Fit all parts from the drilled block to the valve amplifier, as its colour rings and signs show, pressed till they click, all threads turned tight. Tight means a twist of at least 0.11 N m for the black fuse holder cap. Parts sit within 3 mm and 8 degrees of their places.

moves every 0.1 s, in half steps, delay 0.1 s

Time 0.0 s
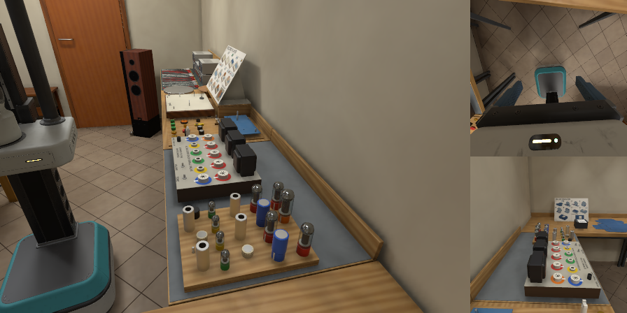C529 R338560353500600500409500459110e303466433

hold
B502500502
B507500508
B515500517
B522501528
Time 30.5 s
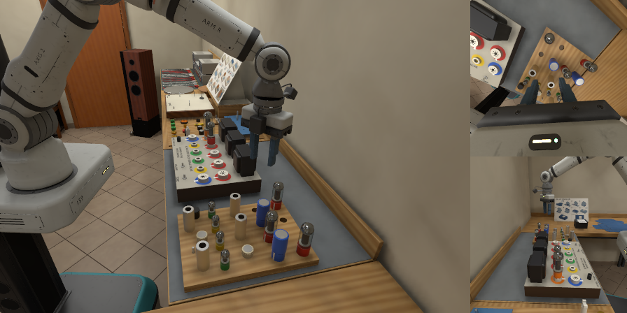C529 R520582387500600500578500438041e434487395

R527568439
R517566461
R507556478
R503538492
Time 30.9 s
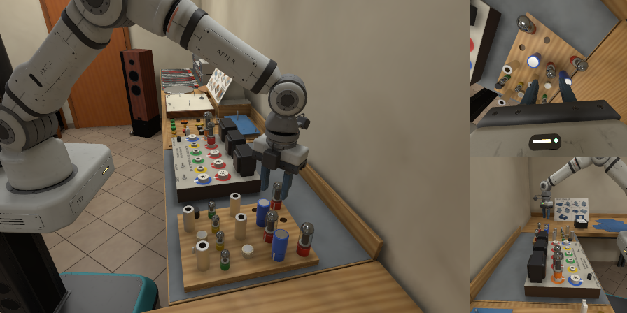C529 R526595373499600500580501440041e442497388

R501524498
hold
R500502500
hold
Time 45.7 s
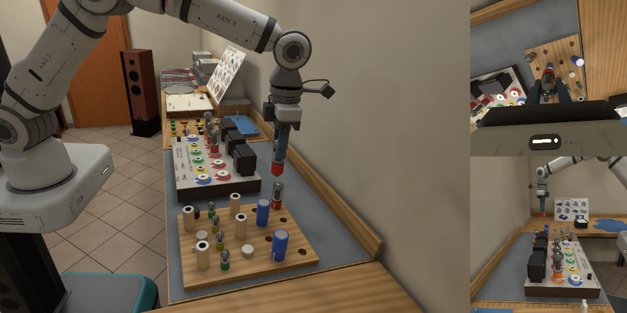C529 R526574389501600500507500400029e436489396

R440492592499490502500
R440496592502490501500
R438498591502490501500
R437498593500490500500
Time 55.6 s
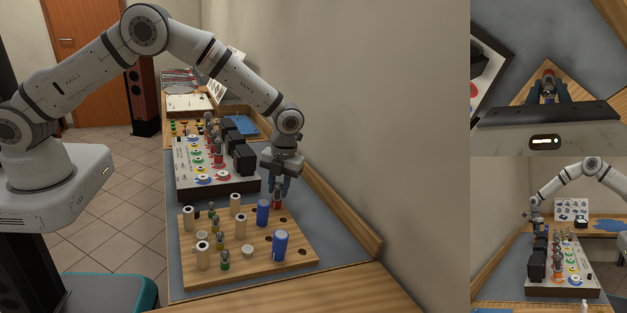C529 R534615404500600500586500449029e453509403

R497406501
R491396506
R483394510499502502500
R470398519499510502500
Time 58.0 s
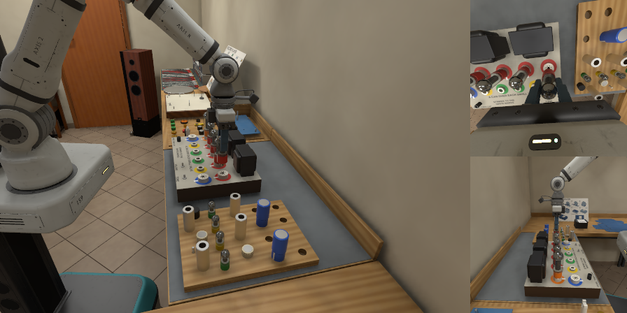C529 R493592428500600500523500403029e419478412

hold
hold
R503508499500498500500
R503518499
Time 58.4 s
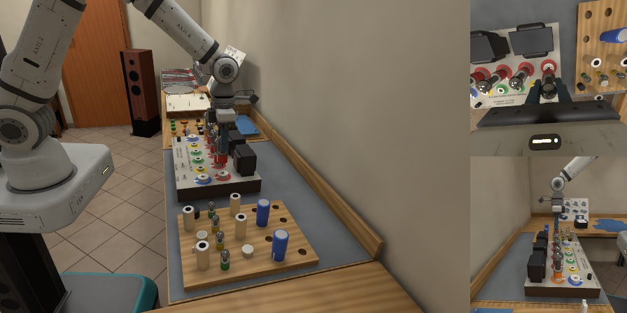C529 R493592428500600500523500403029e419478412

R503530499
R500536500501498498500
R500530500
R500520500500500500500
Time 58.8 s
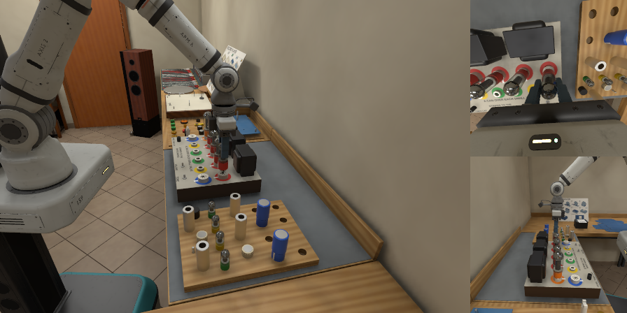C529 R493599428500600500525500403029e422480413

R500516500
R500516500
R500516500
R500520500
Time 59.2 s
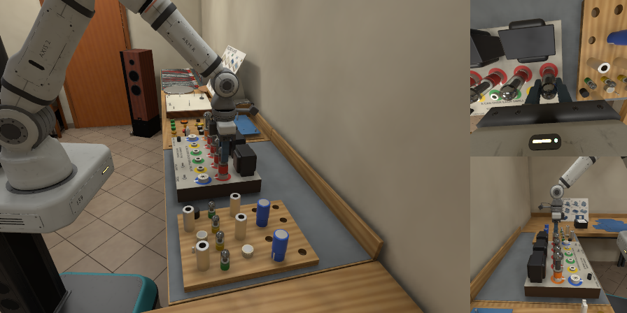C529 R493601428500600500524500403029e424481413

R500524500
R500528500
hold
hold
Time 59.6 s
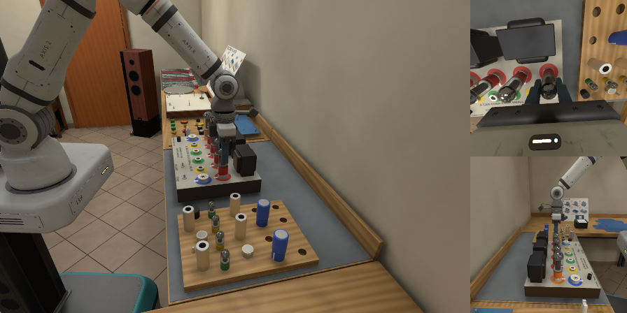C529 R493603428500600500524500403029e425482413

R500510500
R500498500
R500496500
hold
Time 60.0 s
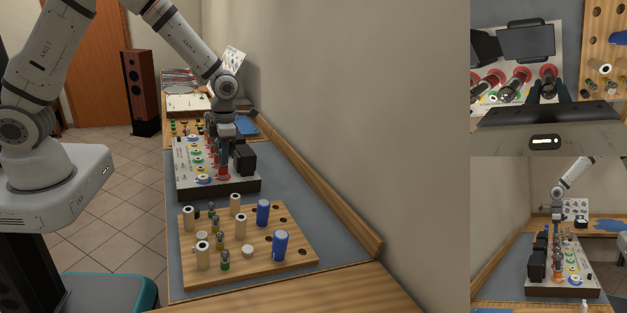C529 R493603428500600500524500403029e425482413

hold
R500496500500500500512
hold
hold
hold
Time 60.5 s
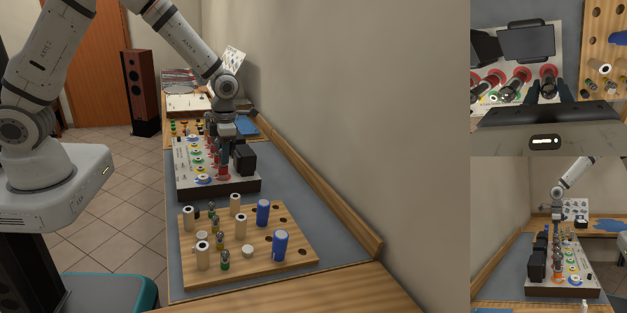C529 R493602428500600500524500403039e425481413

hold
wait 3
R498478499
R498452499
R498426499
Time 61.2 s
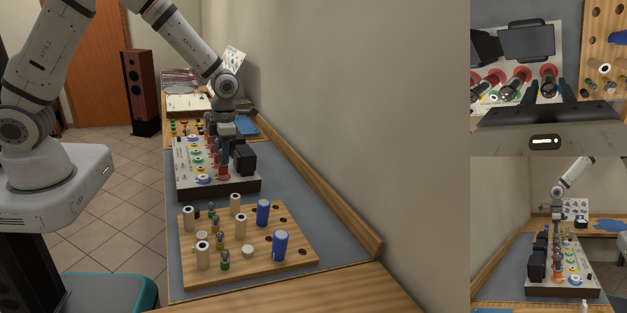C529 R493601428500600500524500403041e424481413

R497414493
R494424467
R488446436500502500500
R484472409500504500500
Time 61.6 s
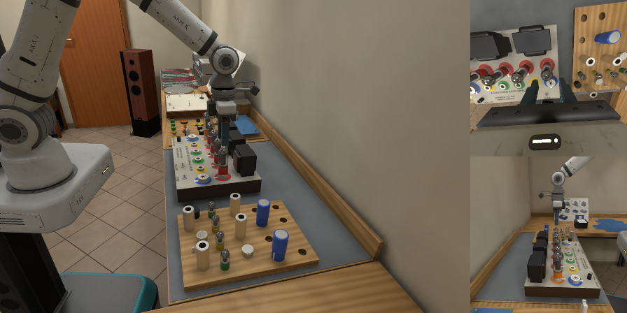C529 R493585426500600500525500403041e415475410

R480490397500504500497
R480500394500506500497
R478502393499506502500
R481504393499506502500
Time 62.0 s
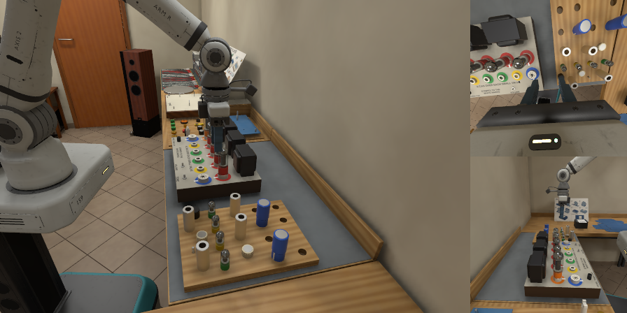C529 R489581405501600501521501402038e410472402

R480510394
R481528400498504499500
R484550409498504499500
R488572429
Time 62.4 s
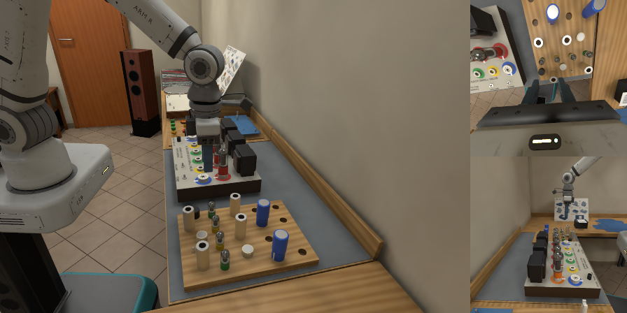C529 R485584382500600501518501402038e409472394

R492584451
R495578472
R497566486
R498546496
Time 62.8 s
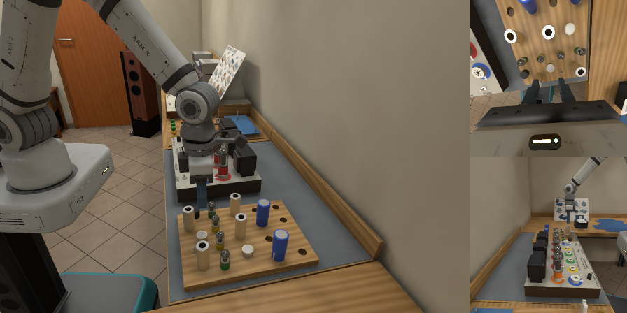C529 R483600371500600500517500401038e417477388

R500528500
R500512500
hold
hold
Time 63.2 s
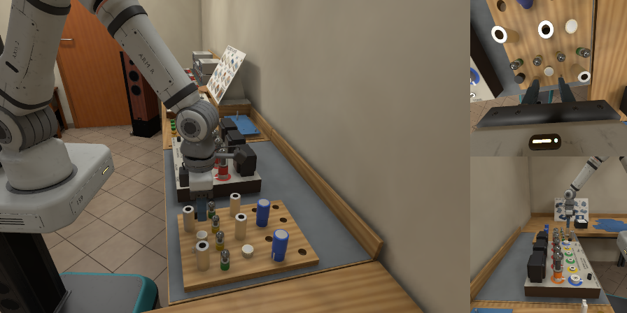C529 R483607370500600500517500401038e421479387

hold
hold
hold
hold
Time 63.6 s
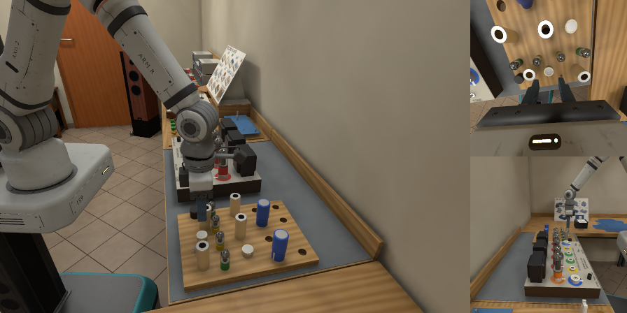C529 R483607370500600500517500401038e421479387

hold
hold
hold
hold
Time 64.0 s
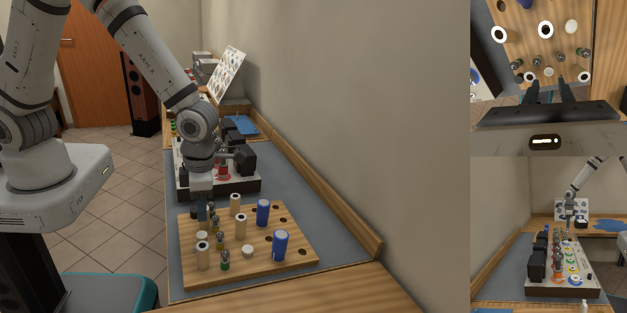C529 R483607370500600500517500401038e421479387

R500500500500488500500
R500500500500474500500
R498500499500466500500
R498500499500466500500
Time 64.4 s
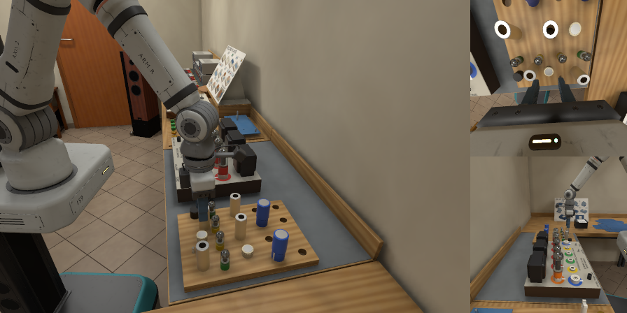C529 R483607370500600500529500404038e421479387

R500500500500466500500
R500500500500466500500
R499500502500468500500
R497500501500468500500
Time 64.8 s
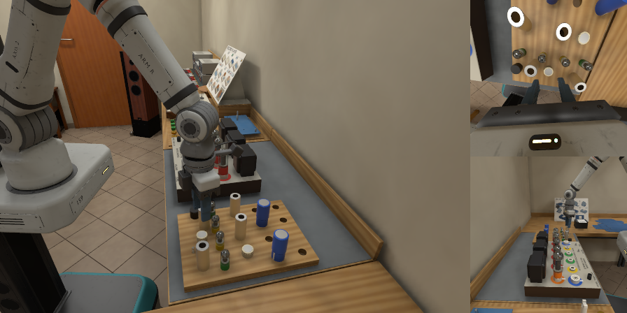C529 R483607370500600500552500415038e421479386

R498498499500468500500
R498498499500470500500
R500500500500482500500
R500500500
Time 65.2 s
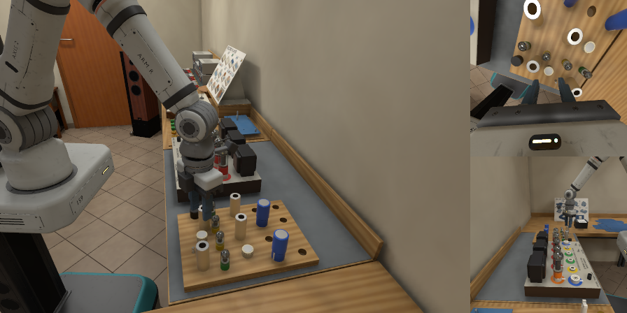C529 R482607370500600500569500428038e421479386

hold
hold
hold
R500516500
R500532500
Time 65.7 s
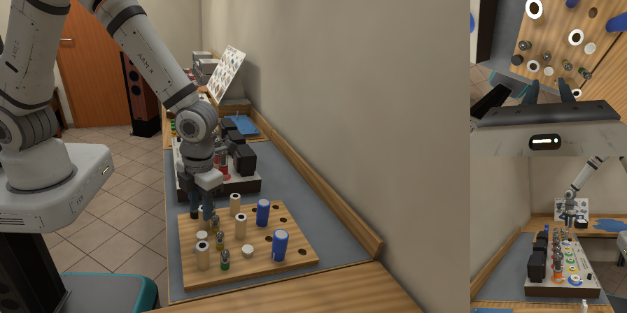C529 R483607370500600500570500429038e421479386

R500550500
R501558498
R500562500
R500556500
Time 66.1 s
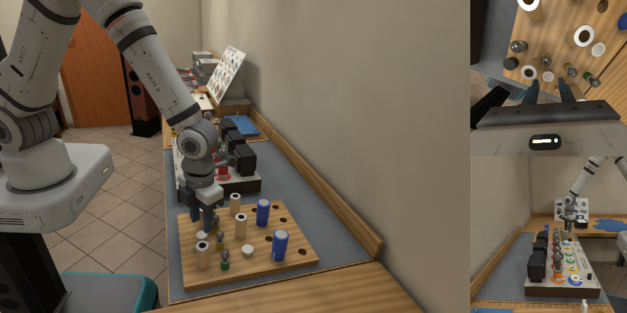C529 R483618370500600500570500428038e427484385

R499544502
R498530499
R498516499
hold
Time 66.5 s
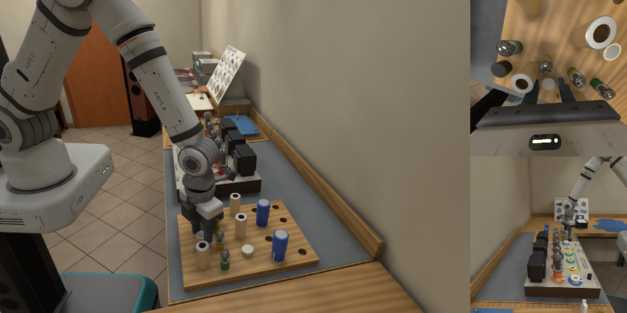C529 R482627370500600500570500428038e433489383

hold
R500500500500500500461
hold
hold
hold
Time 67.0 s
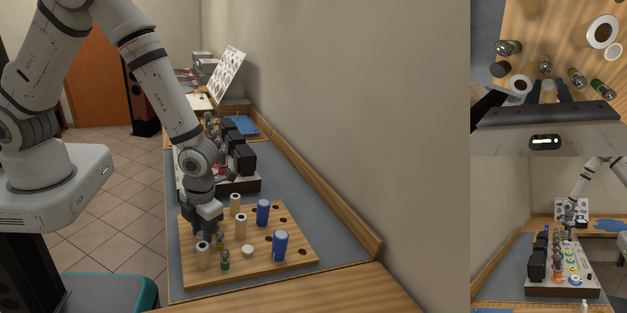C529 R482627370500600500570500428028e434489383

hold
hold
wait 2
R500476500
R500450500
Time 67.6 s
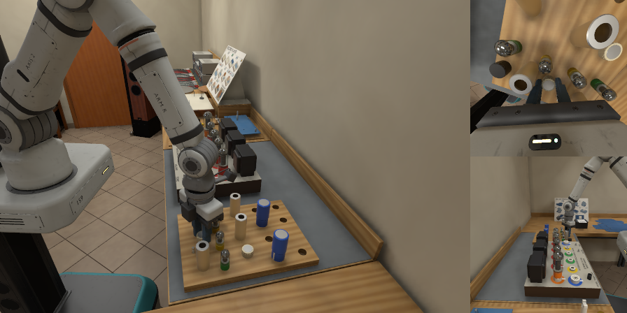C529 R482627370500600500570500428026e434489383

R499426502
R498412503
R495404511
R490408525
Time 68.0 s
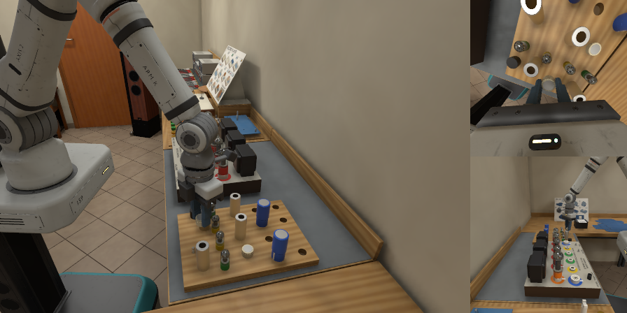C529 R482611370501600500570500428026e425482385

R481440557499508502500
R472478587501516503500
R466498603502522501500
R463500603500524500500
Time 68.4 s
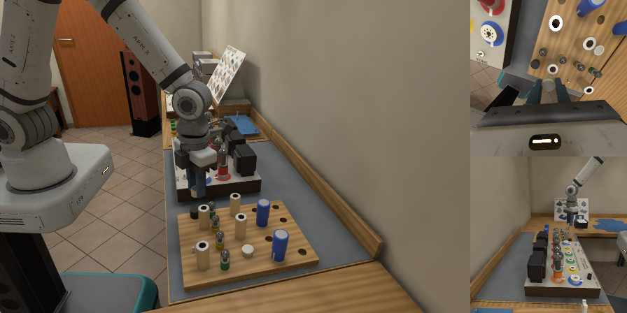C529 R478600384500600500564500423026e414475393

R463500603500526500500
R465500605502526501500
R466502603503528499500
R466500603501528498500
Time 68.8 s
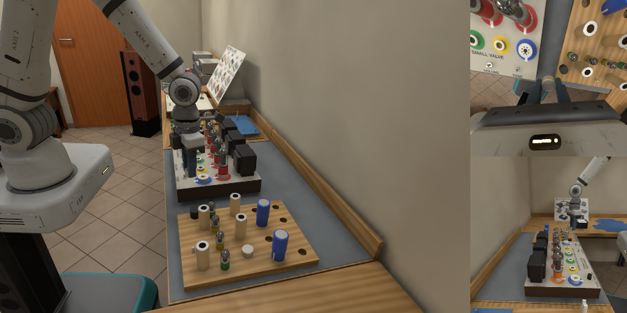C529 R470600406500600499548500412026e409472402

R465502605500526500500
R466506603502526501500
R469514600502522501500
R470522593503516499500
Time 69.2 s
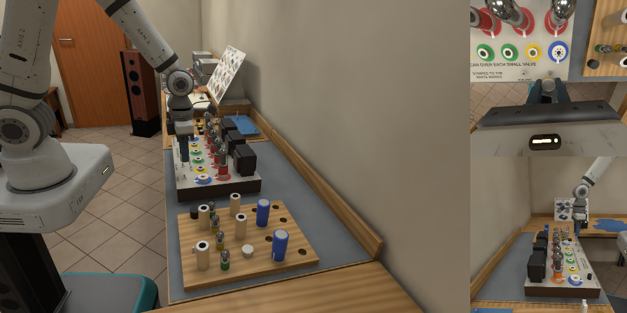C529 R463601428500600499530499405026e405471410

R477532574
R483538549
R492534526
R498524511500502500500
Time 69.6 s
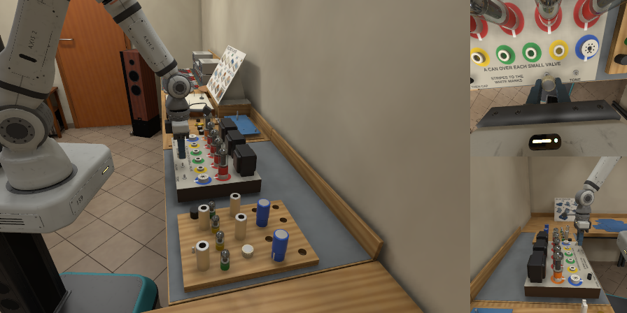C529 R458608442500600500526500403026e407473418

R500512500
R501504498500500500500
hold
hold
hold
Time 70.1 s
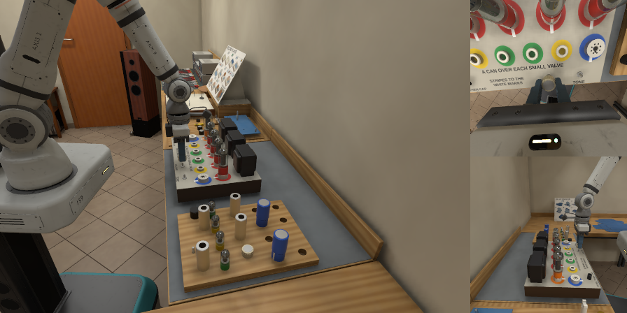C529 R458610442500600500525500403026e410474420

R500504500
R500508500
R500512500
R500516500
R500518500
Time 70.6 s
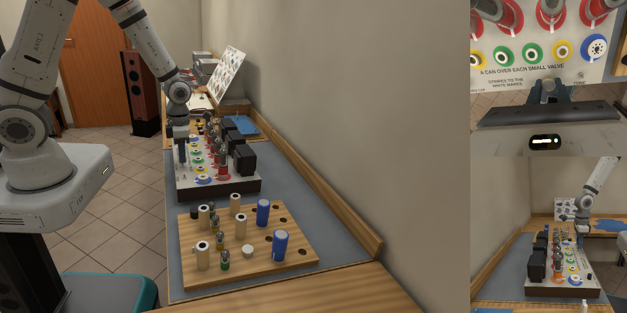C529 R458612442500600500525500403026e411475420

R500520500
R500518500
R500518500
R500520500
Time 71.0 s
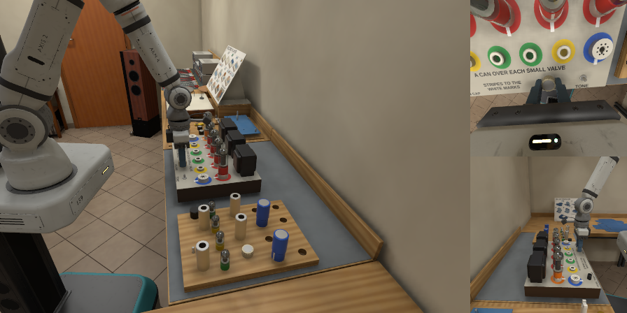C529 R458616442500600500525500403026e414477422

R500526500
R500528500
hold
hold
